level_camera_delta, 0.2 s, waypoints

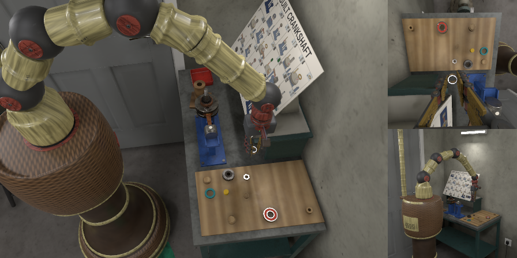R 149 896 530, -2 100 0, -99 -2 -11, 24. Base. Camera 1096, -6 82 57, 100 7 0

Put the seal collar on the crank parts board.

R530550489499500498494 B500500500
